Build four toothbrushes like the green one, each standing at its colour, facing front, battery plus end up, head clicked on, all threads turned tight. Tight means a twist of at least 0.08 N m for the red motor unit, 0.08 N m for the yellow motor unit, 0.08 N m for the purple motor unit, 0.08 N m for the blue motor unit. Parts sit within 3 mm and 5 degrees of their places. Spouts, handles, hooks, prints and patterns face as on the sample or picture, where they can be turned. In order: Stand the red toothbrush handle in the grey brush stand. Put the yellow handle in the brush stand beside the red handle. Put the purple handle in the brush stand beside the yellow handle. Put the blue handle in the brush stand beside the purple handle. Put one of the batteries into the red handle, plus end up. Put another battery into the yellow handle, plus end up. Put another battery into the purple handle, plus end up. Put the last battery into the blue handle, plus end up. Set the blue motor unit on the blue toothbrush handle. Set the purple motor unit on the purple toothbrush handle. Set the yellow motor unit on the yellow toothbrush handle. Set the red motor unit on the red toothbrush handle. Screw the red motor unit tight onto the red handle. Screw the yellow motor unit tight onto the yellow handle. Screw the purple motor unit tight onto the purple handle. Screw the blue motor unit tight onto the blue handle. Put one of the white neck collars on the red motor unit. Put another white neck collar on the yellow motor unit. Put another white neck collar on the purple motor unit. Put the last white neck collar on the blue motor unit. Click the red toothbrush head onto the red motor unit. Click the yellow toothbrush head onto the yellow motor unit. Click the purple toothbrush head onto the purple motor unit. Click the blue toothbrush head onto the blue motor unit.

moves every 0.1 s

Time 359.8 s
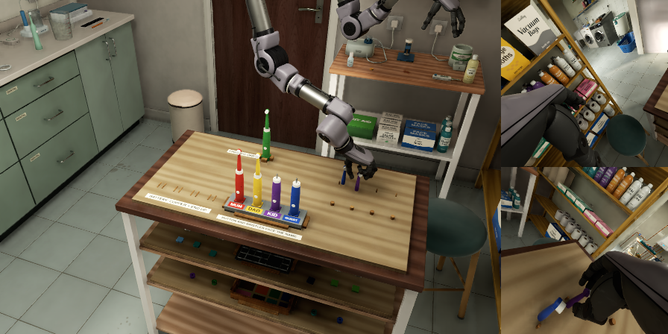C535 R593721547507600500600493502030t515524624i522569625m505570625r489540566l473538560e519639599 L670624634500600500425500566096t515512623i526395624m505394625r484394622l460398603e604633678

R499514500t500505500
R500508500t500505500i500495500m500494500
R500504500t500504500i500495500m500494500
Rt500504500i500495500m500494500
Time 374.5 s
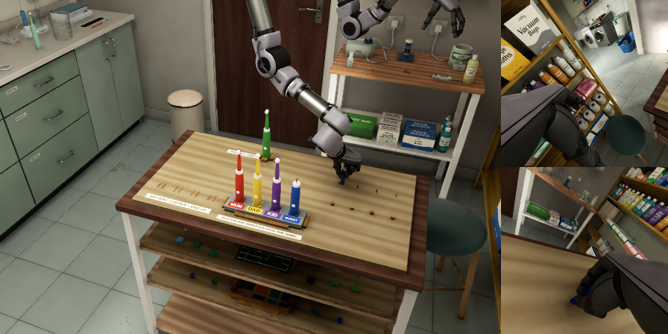C535 R582725556506600504582493557001t515537623i521552625m505554625r489540564l473538557e520637591 L670624634500600500425500566096t515512623i526395624m505394625r484394622l460398603e604633678

Ri499485493m500486492r500500497l500500498
Rm500485492l500500498
Rr500500497l500500498
R500498500
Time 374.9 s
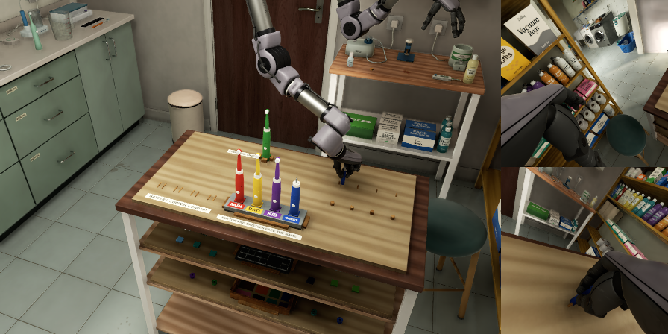C535 R582725556506600504582493557001t515538623i521552625m505554625r489540560l473538555e520637591 L670624634500600500425500566096t515512623i526395624m505394625r484394622l460398603e604633678

R500488500r500501497l500501498
R498478499
R488470489
R476468478500501500500r500501498l500501498
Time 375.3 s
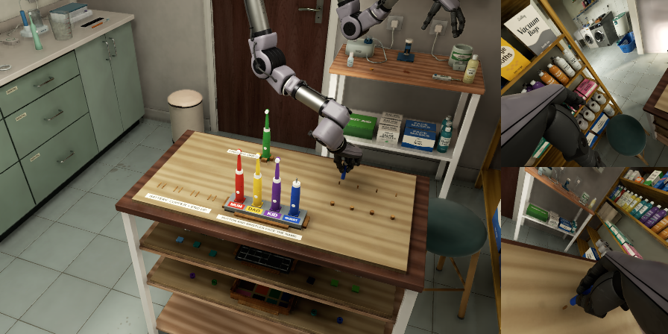C535 R581717554506600503582493557001t515538623i521552625m505554625r488541557l473539553e514639594 L670624635500600500425500566096t515512623i526395624m505394625r484394622l460398603e604633678

R468467469500502499500
R466469468500502499500
R466472468500502499500
R466472467500502499500
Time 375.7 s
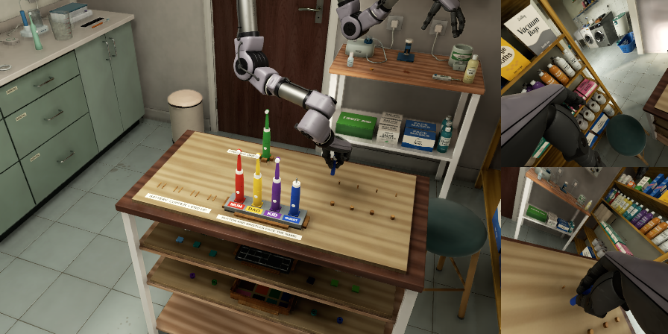C535 R567704541507600502584493554001t515538623i521552625m505554625r488542556l472540551e499638587 L670624634500600500425500566096t515512623i526395624m505394625r484394622l460398603e604633678

R466474468500502499500
R466474467500502499500
R465474467500502499500
R466475467500502499500
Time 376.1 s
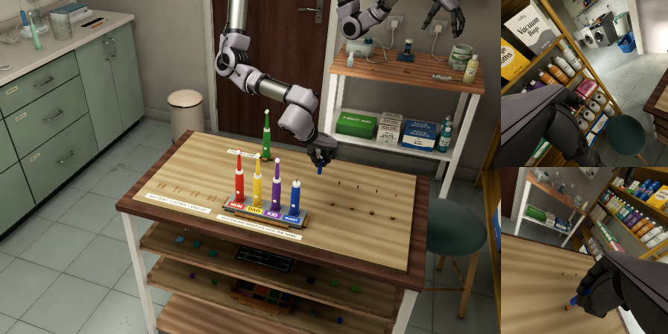C535 R553693528508600502585492552001t515538623i521552625m505554625r488542556l472540551e485632576 L670624634500600500425500566096t515512623i526395624m505394625r484394622l460398603e604633678

R465475466500502499500
R465477467500502499500
R468481469500502499500
R473486474499502499500
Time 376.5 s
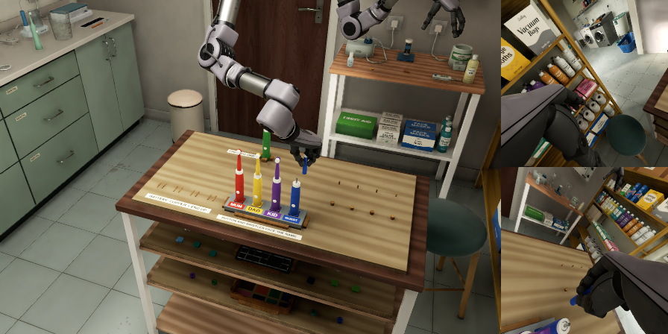C535 R539684515510600501586491550001t515538623i521552625m505554625r488542556l472540551e474623567 L670624634500600500425500566096t515512623i526395624m505394625r484394622l460398603e604633678

R483493483
R491498492
R498501498
hold
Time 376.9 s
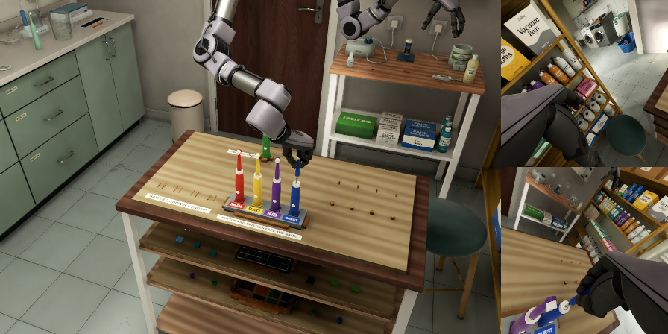C535 R535682510511599500587491549001t515538623i521552625m505554625r488542556l472540551e472620564 L670624634500600500425500566096t515512623i526395624m505394625r484394622l460398603e604633678

Rt503527488m500484491r500501500l500501500
hold
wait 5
R500502500501499500500
R499505500501498500500
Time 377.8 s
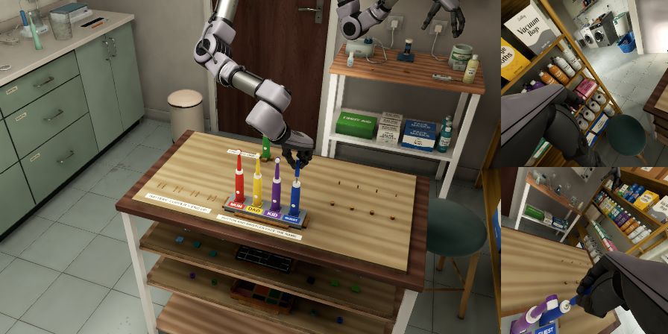C535 R535683510510599501586490549001t515538623i521552625m505554625r488543556l472540551e473620564 L670624634500600500425500566096t515512623i526395624m505394625r484394622l460398603e604633678

R500506500501497500500
R500505500501498500500
R501504501
R500503500
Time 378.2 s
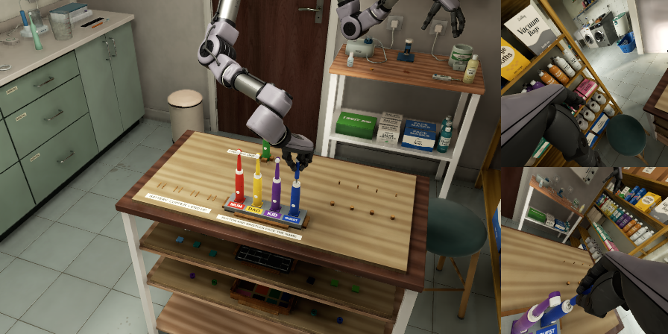C535 R535685511510599503585490551001t515538623i521552625m505554625r488543556l472540551e476620563 L670624634500600500425500566096t515512623i526395624m505394625r484394622l460398603e604633678

R500503500
R500504499
R500505500
R500504500
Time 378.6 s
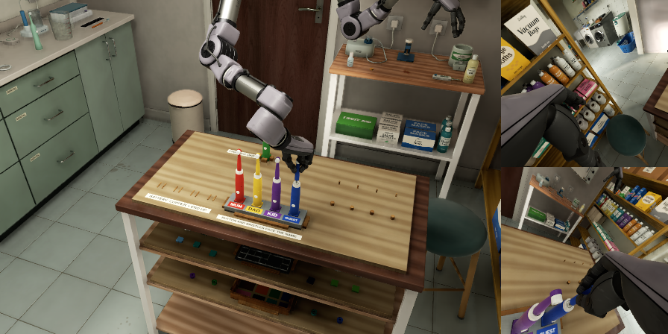C535 R535686510511599502585490551001t515538623i521552625m505554625r488543556l472540551e477621563 L670624634500600500425500566096t515512623i526395624m505394625r484394622l460398603e604633678

R500500500
hold
Rt502526488m500484490
hold
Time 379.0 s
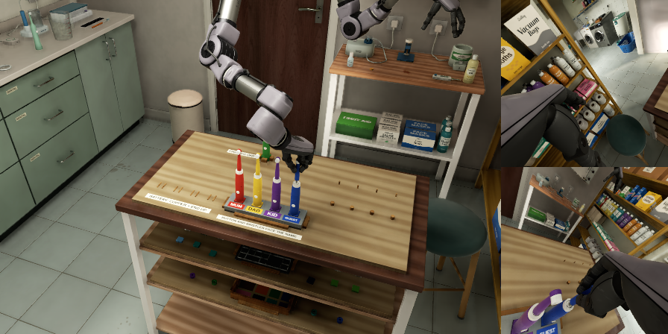C535 R535686510510599502585490551001t515538623i521552625m505554625r488543556l472540551e477621563 L670624634500600500425500566096t515512623i526395624m505394625r484394622l460398603e604633678

hold
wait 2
R499502501
R499505501
R499507502
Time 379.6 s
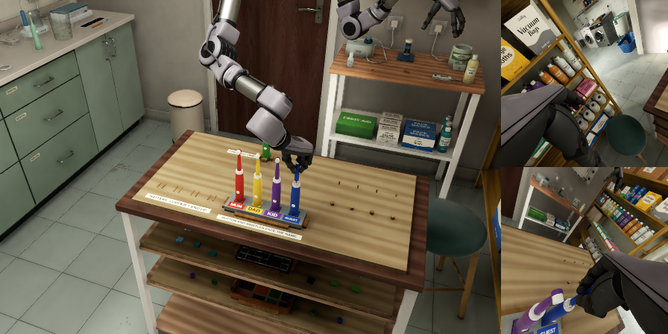C535 R535687510511599502585490551001t515538623i521552625m505554625r488543556l472540551e477621564 L670624634500600500425500566096t515512623i526395624m505394625r484394622l460398603e604633678

R499508502
R499509503
R500508502
R499509503
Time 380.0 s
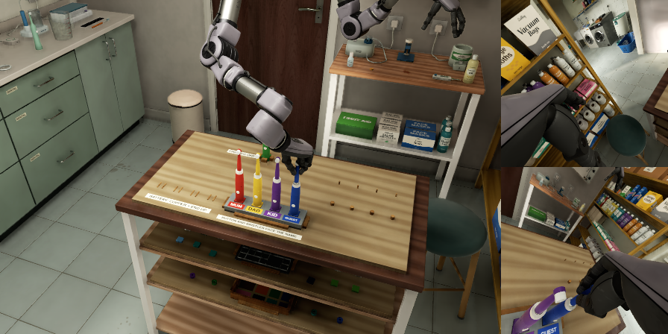C535 R535688510511599502585490551001t515538623i521552625m505554625r488543556l472540551e477621564 L670624634500600500425500566096t515512623i526395624m505394625r484394622l460398603e604633678

R499511503
R498513504
R498514505t504528487m500486493
R499512504
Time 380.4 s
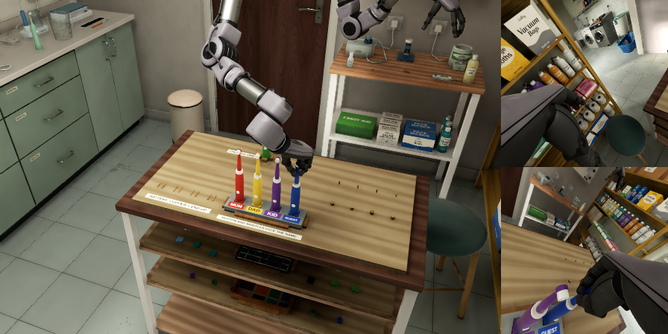C535 R535690510511599502585490551000t515538623i521552625m505555625r488543556l472540551e478622564 L670624634500600500425500566096t515512623i526395624m505394625r484394622l460398603e604633678

R498515505
R498517506
R497519507
R500501503500500500500
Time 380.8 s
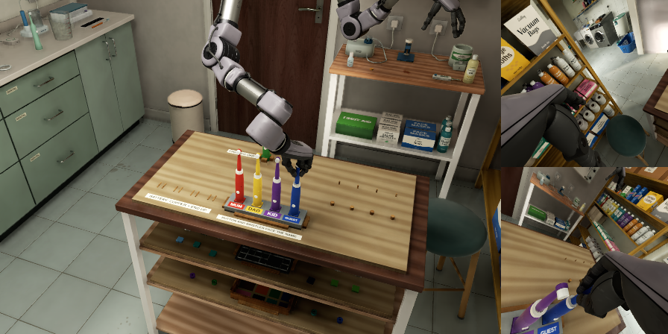C535 R535690510511599501585489552000t515539623i521552625m505556625r488543556l472540551e478622564 L670624634500600500425500566096t515512623i526395624m505394625r484394622l460398603e604633678

R499501503501500501500
R500503502
hold
hold
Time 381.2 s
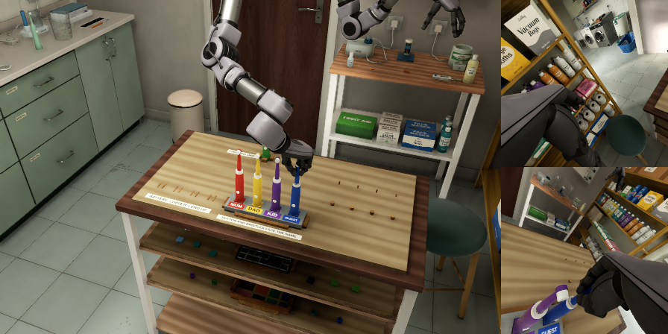C535 R535689510511599502585490552000t515539623i521552625m505556625r488543556l472540551e478622564 L670624634500600500425500566096t515512623i526395624m505394625r484394622l460398603e604633678

hold
R499500502
R499497502
hold
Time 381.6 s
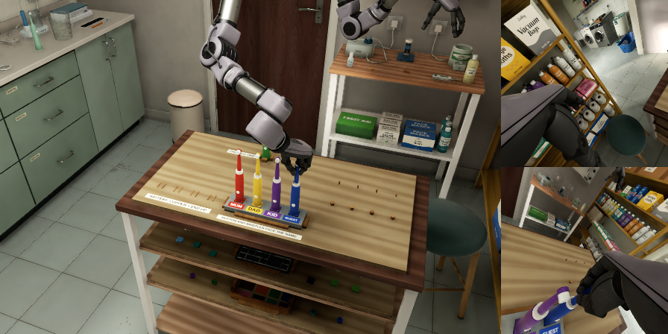C535 R534689511511599502585490552000t515539623i521552625m505556625r488543556l472540551e477622564 L670624634500600500425500566096t515512623i526395624m505394625r484394622l460398603e604633678

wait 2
R500500500
R500501500t503520491i499489495m500488494
R500502500t501507498i500496499m500496499
Rt500499500i500501500m500501500
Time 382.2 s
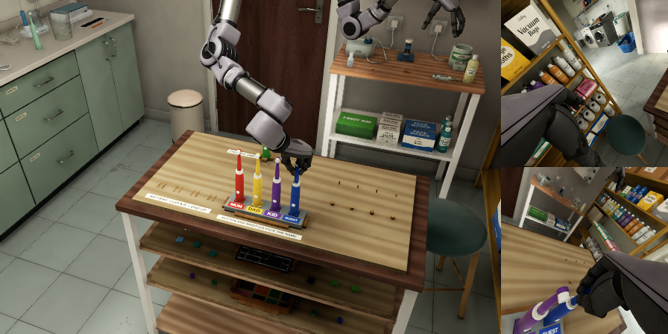C535 R534689511511599502585490552001t515538623i521552625m505556625r488543556l472540551e477622564 L670624634500600500425500566096t515512623i526395624m505394625r484394622l460398603e604633678

R500500500
Ri500500499
Rt500500499i500500499m500501500
Rt500498500i500502500m500503500
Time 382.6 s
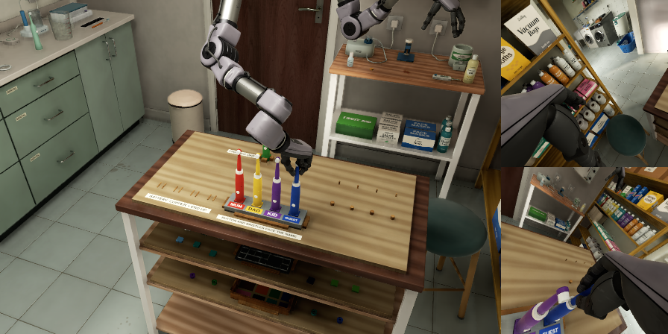C535 R534689511511599502585490552006t515536623i521554625m505558626r488543556l472540551e477622564 L670624634500600500425500566096t515512623i526395624m505394625r484394622l460398603e604633678

Rt500493500i501509500m500507500r500499503l500499502
Rt500489501i501515500m500511499r500499505l500499504
Rt500489501i501513500m500510500r500499505l500499504
Rt500494501m500506500r500499505l500499504
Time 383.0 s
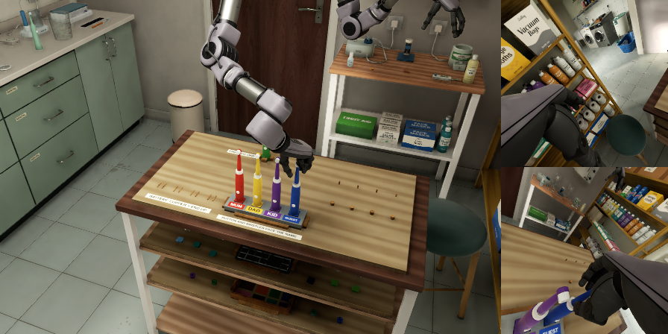C535 R534689511511599502585490552029t515525624i522569625m505569625r488542561l473539555e477622564 L670624634500600500425500566096t515512623i526395624m505394625r484394622l460398603e604633678

Rm500502500r500499505l500499504
Rr500499504l500499503
Rl500499502
Rr500499501
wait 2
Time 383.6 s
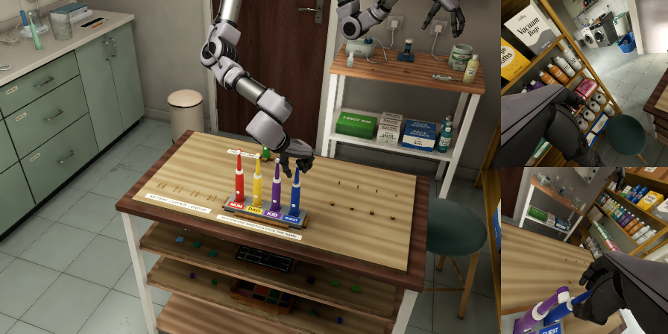C535 R534689511511599502585490552032t515524624i523570625m505570625r489540566l473538559e477622564 L670624634500600500425500566096t515512623i526395624m505394625r484394622l460398603e604633678

R500489500
R500476500
R500468500
R500469500
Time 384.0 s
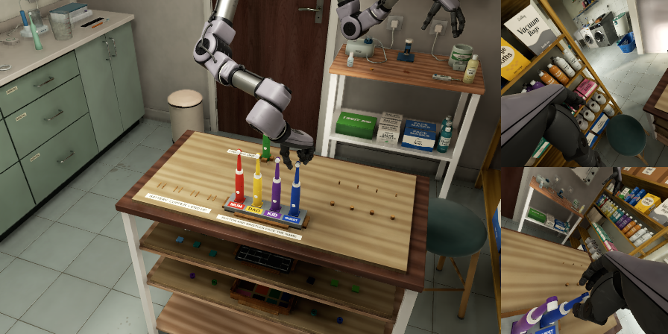C535 R534680511510599502585490552032t515524624i523570625m505570625r489540566l473538559e473619563 L670624634500600500425500566096t515512623i526395624m505394625r484394622l460398603e604633678

R500477500
R500488500
hold
hold
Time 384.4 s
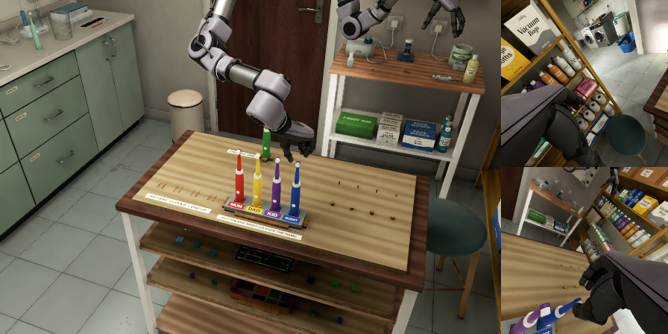C535 R534675511510599502585490552032t515524624i523570625m505570625r489540566l473538559e469617562 L670624634500600500425500566096t515512623i526395624m505394625r484394622l460398603e604633678

hold
R500509500
R500518500
R500523500
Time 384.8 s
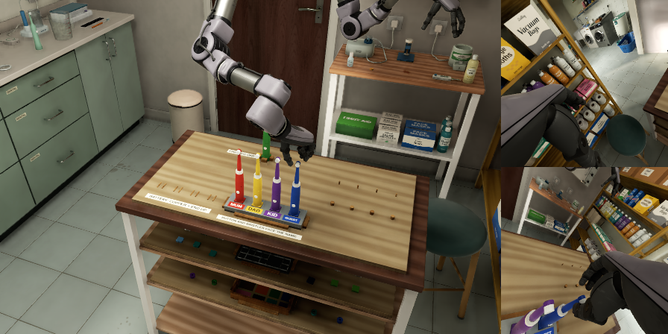C535 R534680511511599502585490552032t515524624i523570625m505570625r489540566l473538559e471618563 L670624634500600500425500566096t515512623i526395624m505394625r484394622l460398603e604633678

R500523500
R500522500500500500500
R500521500
R500513500
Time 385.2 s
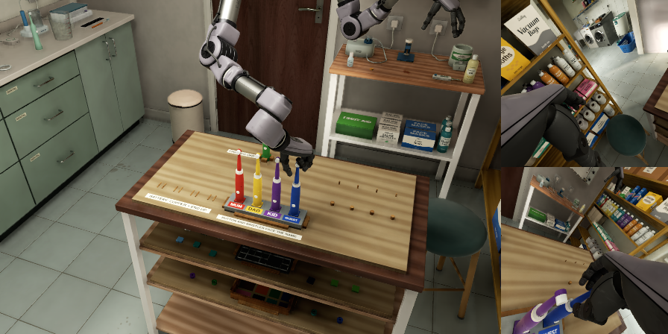C535 R534689511511599503585489551032t515524624i523570625m505570625r489540566l473538559e477621564 L670624634500600500425500566096t515512623i526395624m505394625r484394622l460398603e604633678

hold
hold
Rt500502500m500499500
Rt500505500i500496500m500496500
Rt500505500
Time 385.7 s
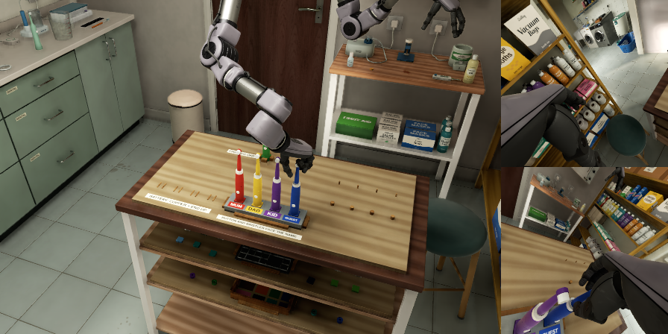C535 R534689511511599502585490552026t515527624i522568625m505568625r489540566l473538559e477622564 L670624634500600500425500566096t515512623i526395624m505394625r484394622l460398603e604633678

Rt500505500i500496500m500496500
Rt500504500i500496500m500496500
Rt500504500m500496500
Rt500504500i500496500m500496500
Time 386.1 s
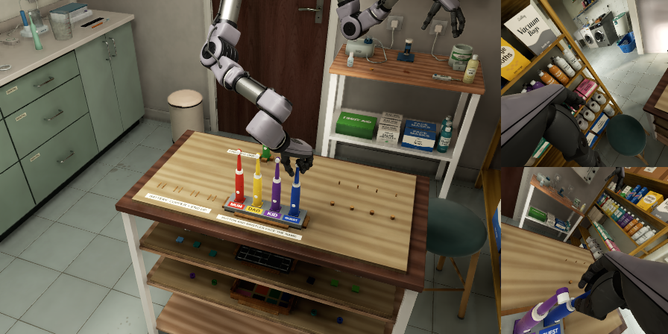C535 R534689511511599502585490551016t515532624i522563625m505563625r489540566l473538559e477622564 L670624634500600500425500566096t515512623i526395624m505394625r484394622l460398603e604633678

Rt500504500i500496500m500496500
Rt500504500i500496500m500496500
Rt500505500i500496500m500496500
Rt500505500i500496500m500495500
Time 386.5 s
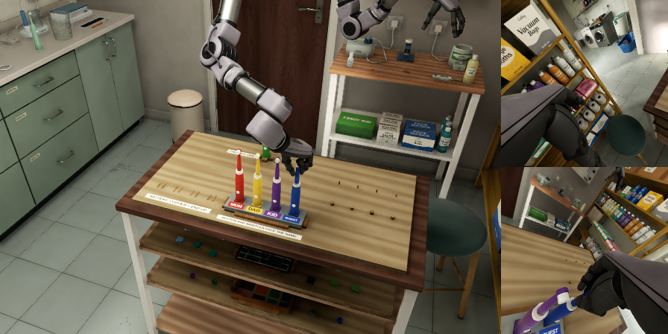C535 R534689511511599502585490551007t515537625i521558625m505559625r489540566l473538559e477622564 L670624634500600500425500566096t515512623i526395624m505394625r484394622l460398603e604633678

Rt500500499i500496500m500500501
Rt500499499i500496500m500501499
R500501500i500496500m500501499
Ri500495500
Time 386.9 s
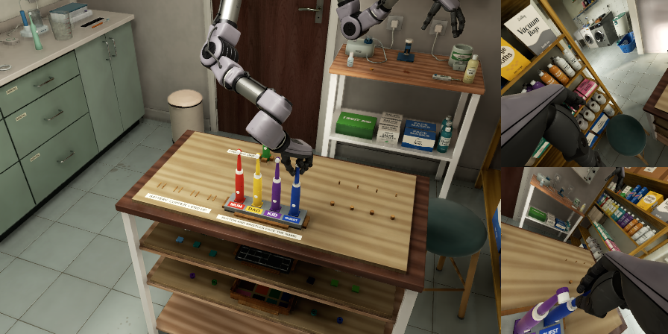C535 R534689511511599502585490552006t515536624i521554625m505559625r489540566l473538559e477622564 L670624634500600500425500566096t515512623i526395624m505394625r484394622l460398603e604633678

Rt501506498i500498499m500496499
Rt502519493i499493496m500490496r500500498l500500498
Rt503523491i499492495m500488495r500500497
Rt502520492r500500497l500500497
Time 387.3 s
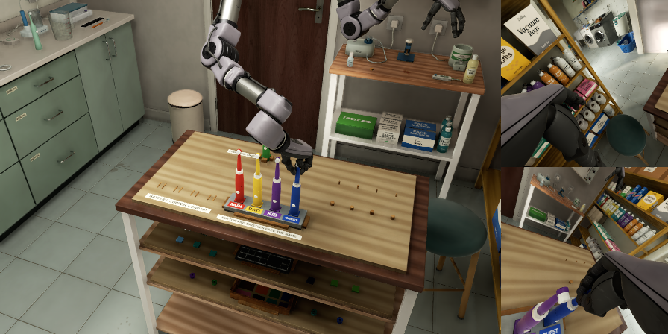C535 R534689511511599502585490552000t515540623i521550623m505558625r489540564l473538557e477622564 L670624634500600500425500566096t515512623i526395624m505394625r484394622l460398603e604633678

Rm500487494r500500497
Rt502519492i499493497r500500497l500500498
Rt502520491r500500497l500500498
Rt502521491i499492497m500486493r500500497l500500498
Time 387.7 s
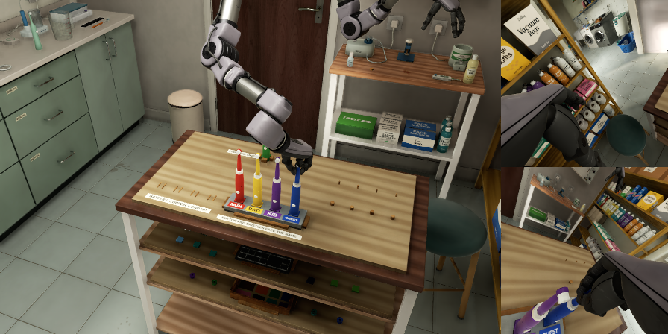C535 R534689511511599502585490552000t515540623i521550623m505558625r489540560l473538554e477622564 L670624634500600500425500566096t515512623i526395624m505394625r484394622l460398603e604633678

R500500500500501500500t503522490r500501497l500501498
R500500500500506500500t503523490i499491496m500485493l500501498
R500500500500511500500m500484492r500501498l500501498
R500499500500513500500t503525488i499490495m500483492r500501499
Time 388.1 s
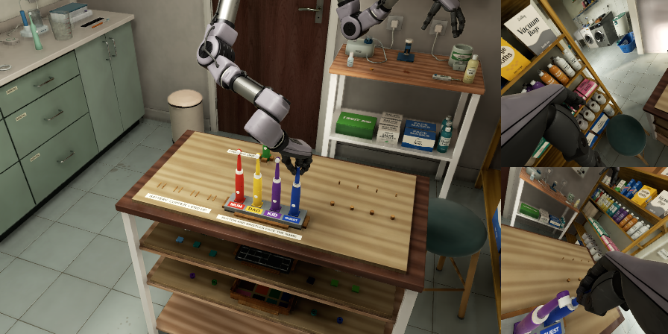C535 R534689511511599502590490543000t515541623i521549623m505558625r488541557l473539552e475622565 L670624634500600500425500566096t515512623i526395624m505394625r484394622l460398603e604633678

R500499501500513500500t503526488i499489495m500483491r500501499l500501499
R500500500500509500500t503527487m500482491r500502499
R500500500t504527487i499488495l500501499
Rt504528486i499488494m500481490
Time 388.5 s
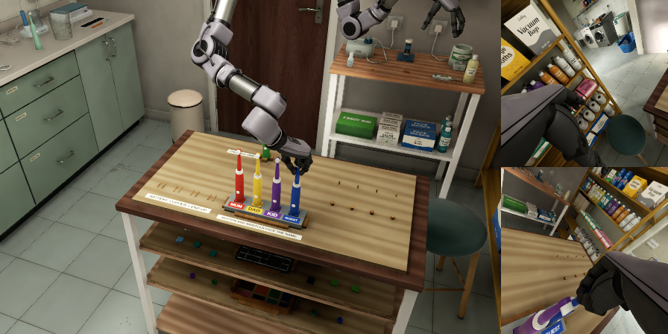C535 R535689511511599500594490534000t515541623i521549624m505558625r488543556l472540551e470622567 L670624634500600500425500566096t515512623i526395624m505394625r484394622l460398603e604633678

hold
Rt503522491i499491496m500485493
Rt501508497i500497499m500495498
Rt500500499i500501500m500501500
Rt500500499
Rt500500499i500501500m500501500
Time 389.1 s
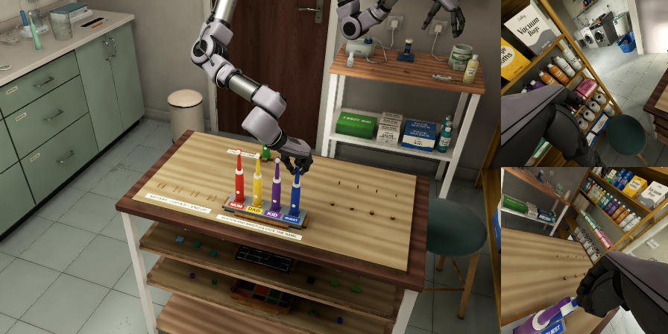C535 R534689511511599500594490534002t515538623i521550624m505559626r488543556l472540551e470622567 L670624634500600500425500566096t515512623i526395624m505394625r484394622l460398603e604633678

Rt500499500i500501500
Rt500498500i500503500m500503499
Rt500493500i501510500m500507499r500499503l500499503
Rt500489501i501514501m500509500r500497506l500499504
Rt500488501i501515501m500509500r500497507l500499505
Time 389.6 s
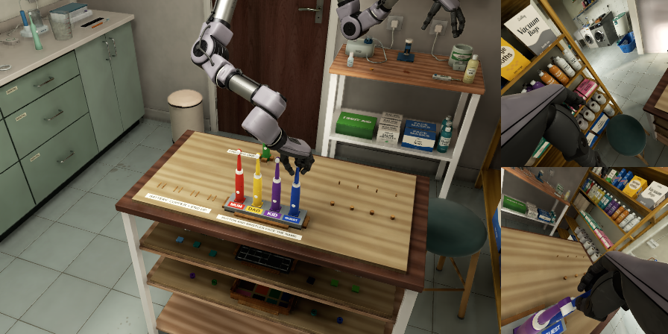C535 R534689511511599500594490534016t515532623i522560624m505566625r488542559l473539553e470622567 L670624634500600500425500566096t515512623i526395624m505394625r484394622l460398603e604633678

Ri501510501m500505500r500499506l500499505
Rm500501500r500500504l500499504
Rl500499503
Rr500500502
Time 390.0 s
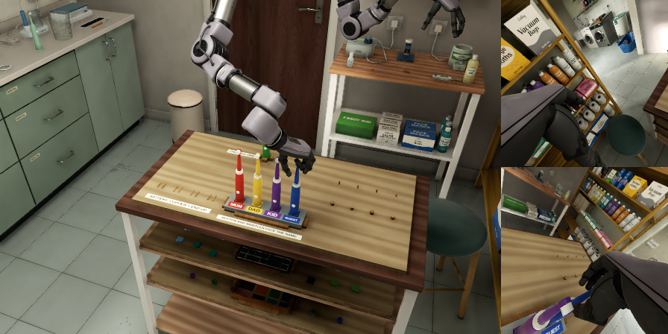C535 R534689511511599500594490534031t515523624i522569625m505570625r489540566l473538559e470622567 L670624634500600500425500566096t515512623i526395624m505394625r484394622l460398603e604633678

hold
hold
R500489500
R500477500
R500468499
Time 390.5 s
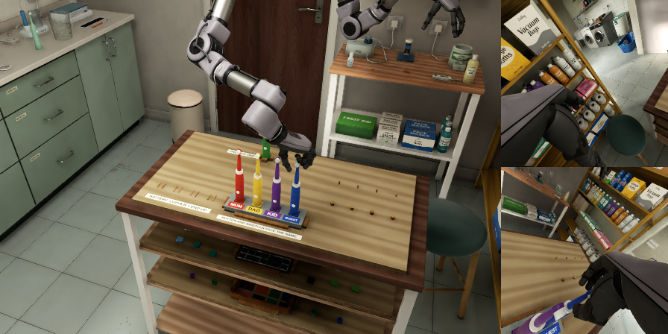C535 R534683511511599500594490534031t515523624i522569625m505570625r489540566l473538559e467620567 L670624634500600500425500566096t515512623i526395624m505394625r484394622l460398603e604633678

R500468500
R500478500
R500490500
hold
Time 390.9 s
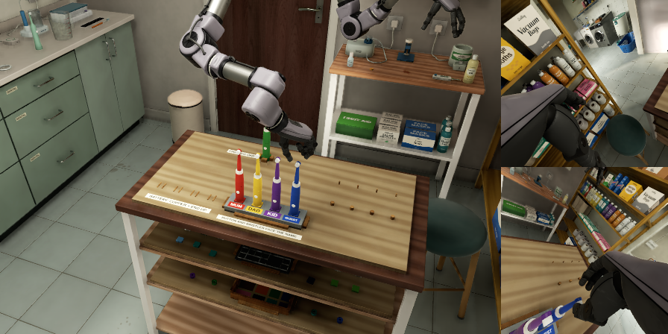C535 R535675511511599500594490534031t515523624i522569625m505570625r489540566l473538559e462615565 L670624634500600500425500566096t515512623i526395624m505394625r484394622l460398603e604633678

R500499500
hold
hold
R500509500
R500518500
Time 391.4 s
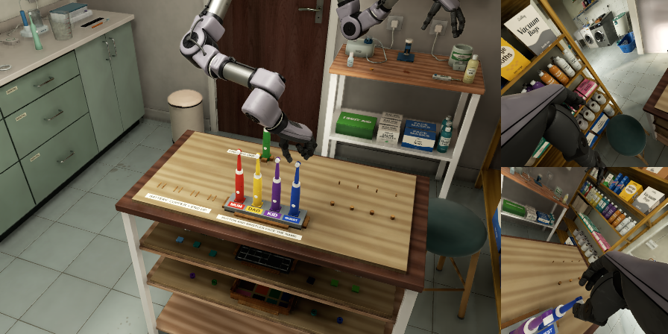C535 R534677511511599500594490534031t515523624i522569625m505570625r489540566l473538559e463616565 L670624634500600500425500566096t515512623i526395624m505394625r484394622l460398603e604633678

R500523501
R499522500
R499522499
R500521500
